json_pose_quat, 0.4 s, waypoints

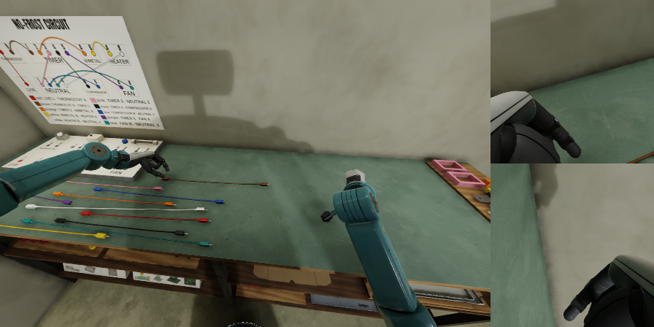R 511 -332 114, 20 -71 -68, 96 1 27, 14, tips 15 27 125, 15 67 126, 6 44 74. L 590 384 56, 0 -54 -84, -100 -1 1, 11, tips 15 -29 124, 15 -66 126, 7 -43 72. Base. Camera 147 8 524, 74 7 -66, 10 -100 0
{"right": {"position": [0.511, -0.332, 0.114], "rotation": [0.359, 0.681, 0.612, -0.178], "gripper": 0.014, "thumb": [0.015, 0.027, 0.125], "index": [0.015, 0.067, 0.126], "middle": [0.006, 0.044, 0.074]}, "left": {"position": [0.590, 0.384, 0.056], "rotation": [0.200, 0.681, -0.676, 0.198], "gripper": 0.011, "thumb": [0.015, -0.029, 0.124], "index": [0.015, -0.066, 0.126], "middle": [0.007, -0.043, 0.072]}, "base": [0.000, 0.000, 0.000]}

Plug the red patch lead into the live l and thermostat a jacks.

{"right": {"position": [0.514, -0.319, 0.113], "rotation": [0.357, 0.681, 0.613, -0.181], "index": [0.015, 0.066, 0.125]}, "left": {"position": [0.588, 0.378, 0.056], "rotation": [0.171, 0.690, -0.682, 0.169], "gripper": 0.013, "thumb": [0.015, -0.027, 0.124], "index": [0.015, -0.067, 0.126], "middle": [0.007, -0.044, 0.074]}}
